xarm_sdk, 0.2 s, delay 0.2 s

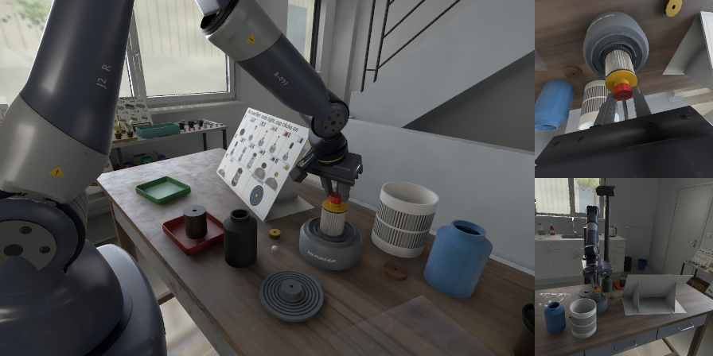R 585 -54 162, 46 8 -88, -17 98 0, 31. Base. Camera 104 -372 438, 59 70 -40, 77 -64 3
arm.set_servo_cartesian([585.3, -53.7, 161.9, -179.8, 28.1, -169.9])
arm.set_gripper_position(238)
base.move(0.0, 0.0, 0.0)

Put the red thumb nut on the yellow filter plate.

arm.set_servo_cartesian([584.6, -53.1, 160.4, -180.3, 27.9, -170.5])
arm.set_gripper_position(338)
base.move(0.1, 0.0, 0.0)
